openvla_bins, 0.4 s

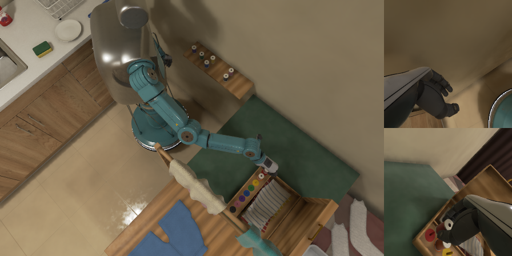R 372 204 1323, 11 39 91, 81 50 -31, 20, tips 15 27 125, 21 62 126, 4 62 125. L -190 -457 2014, -15 58 80, -57 61 -55, 30, tips 15 -24 124, 21 -69 125, 4 -69 125. Base. Camera 2226, -6 -35 -94

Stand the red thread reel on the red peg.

129 132 139 128 128 128 13 128 128 128 128 128 128 128 128 128 128 128 128 128 128 128 80 128 128 128 128 128 128 128 128 128 128 128 128
